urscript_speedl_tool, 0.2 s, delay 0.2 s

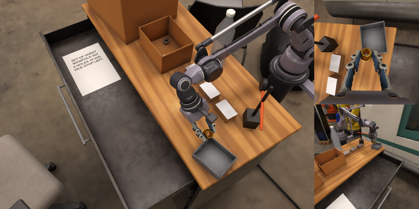R 168 794 376, 44 86 -26, -76 20 -61, 33. Camera 1780, 0 85 52, 100 0 0

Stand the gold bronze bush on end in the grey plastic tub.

speedl(in_tool([0.054, 0.013, 0.059, -0.11, 0.62, -0.34]), a=5)
rq_move(182)
